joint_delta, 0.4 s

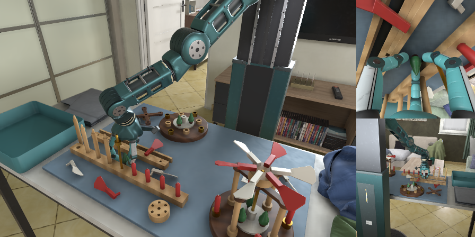R joints 32 42 27 -23 -93 -32, 453 -284 37, 14 -8 -99, 99 10 13, 32, tips 0 -25 152, 21 12 152, -21 12 152. Torso joints 777. Base. Camera 892 179 566, -74 -43 -52, -51 86 1

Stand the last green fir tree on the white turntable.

R500511471500516507499t500502500i498499500m502499500 B500500500
